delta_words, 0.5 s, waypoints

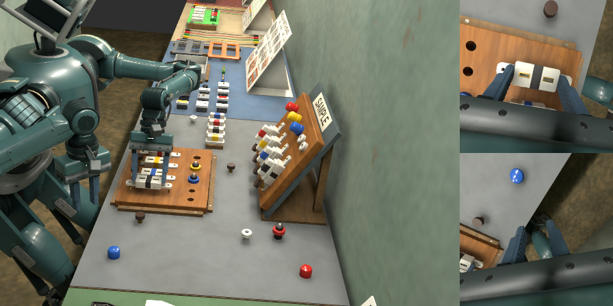R -271 677 1012, 0 100 0, -72 0 -69, 32. L -156 731 1229, -1 93 -37, -100 -1 2, 68. Base. Camera 1595, 4 46 89, 100 -8 0

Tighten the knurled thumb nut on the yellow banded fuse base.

R right 0 L right 2 down 12 away 2 close 10 B500500500
